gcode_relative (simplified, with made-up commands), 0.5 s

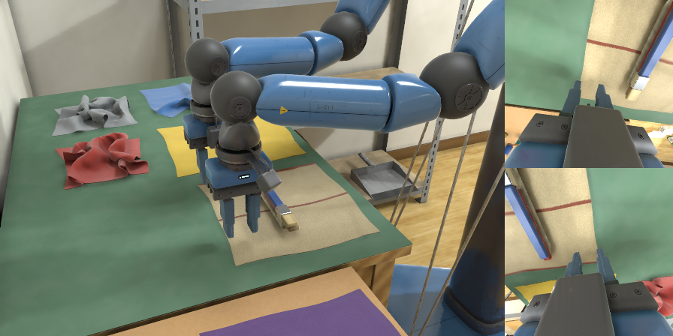R 603 -85 847, 0 0 -100, 100 -2 0, 30. L 610 81 842, 1 0 -100, -100 3 -1, 30. Base. Camera 808 668 1312, -30 -81 -50, -93 36 -2

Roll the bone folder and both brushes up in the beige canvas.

T1 G91 G1 X-1.7 Y0.5 Z-18.3
T2 G91 G1 X-1.4 Y0.6 Z-15.4
